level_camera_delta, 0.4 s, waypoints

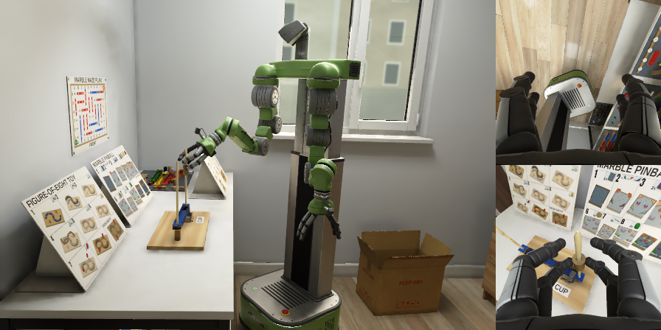R -251 337 1490, -72 58 -38, -47 0 88, 36, tips 18 -26 146, 18 26 147, -18 17 149, -18 -16 149. L 294 561 1306, 0 100 0, -98 0 -19, 126, tips 18 74 147, 18 -74 147, -18 -74 147, -18 74 147. Base. Camera 1350, 1 22 98, 100 -4 0

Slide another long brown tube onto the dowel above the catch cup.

R500587501500500500501t500500499i500500500m500489496r500511497 L500500500 B500500500
